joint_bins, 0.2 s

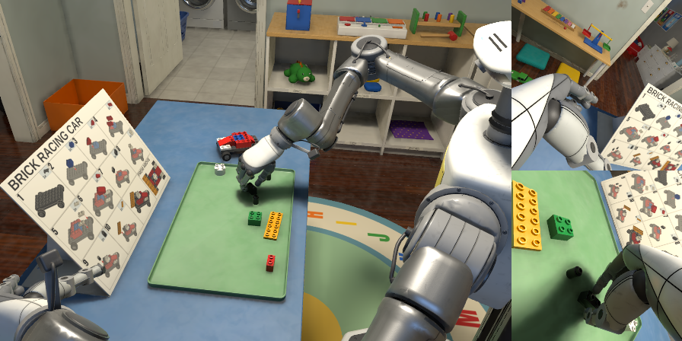R joints 85 49 -92 128 39 -54 45, 574 -4 788, 30 -14 -94, 43 90 0, 13, tips 15 30 134, 17 71 135, 7 47 80, -11 43 72. L joints 9 61 45 85 -94 84 -127, 537 579 995, 47 -79 -40, -77 -59 26, 104, tips 9 10 133, 25 -112 135, 6 -113 135, -11 -113 131. Torso joints 521. Camera 88 778 1459, 43 -71 -56, -85 -53 2

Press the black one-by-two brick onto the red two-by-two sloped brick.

128 128 128 128 128 128 128 21 129 131 128 128 125 128 128 128 128 128 128 128 128 128 128 128 128 128 128 255 128 128 128 128 128 128 128 128 128 128 128 128 128
